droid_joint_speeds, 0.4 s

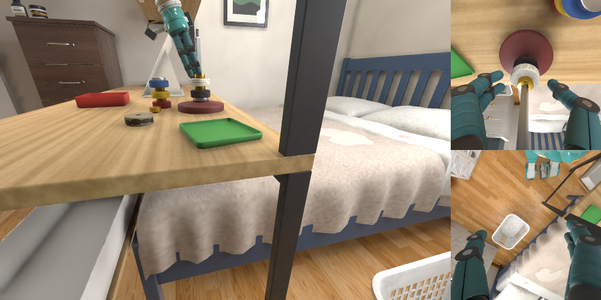R joints 156 73 -67 106 138 -115 -8, 335 -161 363, 0 0 -100, 0 100 0, 126, tips 0 -75 146, 12 74 147, -12 74 147. L joints 100 92 -63 74 -69 81 49, 594 446 112, 21 -25 -94, 75 66 -1, 72, tips 0 45 146, 12 -44 146, -12 -43 147. Torso joints 351. Base. Head 34 23. Camera 168 52 108, 76 52 -39, 56 -83 0

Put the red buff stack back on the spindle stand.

[0.00, 0.00, 0.00, 0.00, 0.00, 0.00, 0.00, 0.00, 0.000, 0.000, 0.000, 0.000, 0.000, 0.000, 0.000, 0.000, 0.000, -0.16, 0.35, 0.07, -0.11, 0.25, 0.10, -0.42, 0.43, 0.000, 0.000, 0.000, 0.000, 0.000, 0.000, 0.000, 0.000, 0.000, 0.000, 0.000, 0.000, 0.000, 0.00, 0.00]
